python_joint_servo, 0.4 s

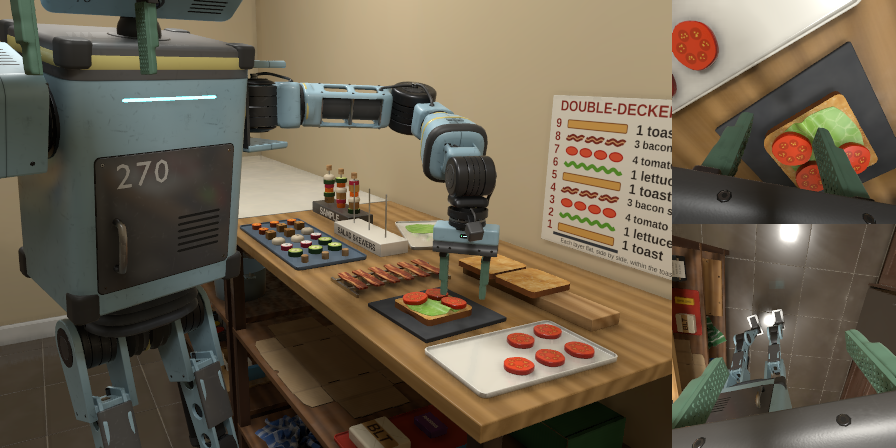R joints -11 141 48 102 -41 92 -135, 361 -240 466, 0 0 -100, 0 -100 0, 110. L joints 99 58 -108 97 88 -72 -25, 457 356 74, 0 0 -100, -90 -43 0, 57. Torso joints 508. Base. Camera 965 -525 457, -66 71 -25, 73 68 0
right.servo_j([-0.189, 2.469, 0.843, 1.788, -0.712, 1.608, -2.360])
right.gripper.move(0.110)
left.servo_j([1.735, 1.012, -1.887, 1.695, 1.530, -1.250, -0.440])
left.gripper.move(0.057)
torso.move(0.508)
base.move(0.000, 0.000, 0.000)

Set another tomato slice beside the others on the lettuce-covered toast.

right.servo_j([-0.187, 2.469, 0.844, 1.788, -0.711, 1.609, -2.359])
left.servo_j([1.695, 0.697, -1.846, 1.283, 1.625, -1.266, -0.579])
